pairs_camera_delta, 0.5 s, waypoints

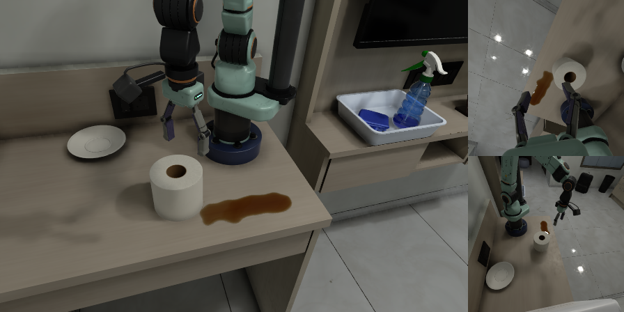R -79 -26 506, -6 77 63, -85 -37 38, 58. Camera 546, 6 -77 -63

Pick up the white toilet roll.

position x=-15 y=+46 z=+108 rotation rx=-0.9 ry=+12.3 rz=+10.0 grip=-1
